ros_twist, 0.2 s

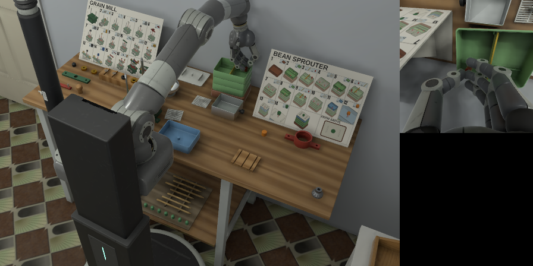R 818 -57 163, 8 -21 -97, -10 97 -22, 0, tips 0 -13 175, 30 8 177, 0 6 176, -30 7 177. Base. Camera -669 -621 1282, 63 33 -70, 48 -88 2

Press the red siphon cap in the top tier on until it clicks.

twist: {linear: {x: 0.000, y: 0.000, z: 0.035}, angular: {x: 0.00, y: 0.00, z: 0.00}}
gripper: {position: 0.000}
thumb: {thumb_x: 0.000, thumb_y: -0.006, thumb_z: 0.001}
index: {index_x: 0.000, index_y: 0.000, index_z: 0.000}
middle: {middle_x: 0.000, middle_y: 0.000, middle_z: 0.000}
ring: {ring_x: 0.000, ring_y: 0.000, ring_z: 0.000}
cmd_vel: {linear: {x: 0.000, y: 0.000}, angular: {z: 0.00}}
